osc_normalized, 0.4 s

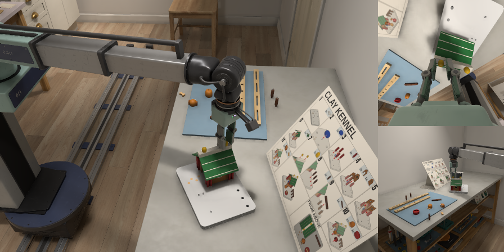R 931 -297 144, 0 0 -100, -68 -73 0, 22. Camera 936 -1012 826, -12 74 -66, 99 12 -4

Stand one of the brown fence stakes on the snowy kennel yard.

[0.068, 0.141, 0.189, -0.006, -0.012, 0.014, 0.45]
